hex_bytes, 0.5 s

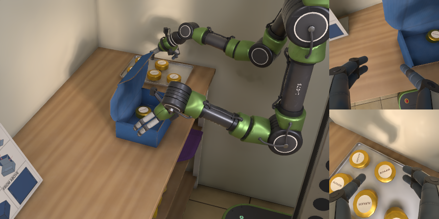R 30 1020 1834, -17 82 55, 96 0 30, 81, tips 0 -50 145, 12 49 146, -12 49 146. L -26 932 1192, -58 79 20, 57 21 80, 71, tips 0 45 145, 12 -44 147, -12 -44 146. Base. Camera 1094, 2 59 81, 100 -4 0

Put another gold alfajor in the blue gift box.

82C8098747F37F881D5A68008008008008008008008008008008008008008008006ED800800800800800800800800800800800800
